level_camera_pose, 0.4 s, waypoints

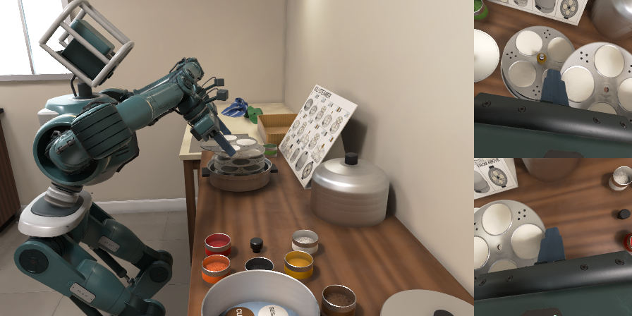R -23 317 946, 61 79 4, 8 -1 -100, 0. L -38 318 1133, 61 79 6, 10 1 -100, 0. Base. Camera 1315, -1 34 94, 100 2 0
R494579486561579504508499400000 L490580533561579506510501400000 B500500500

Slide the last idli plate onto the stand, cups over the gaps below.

R499578509561579503505500400000 L495578554562579503505500400000
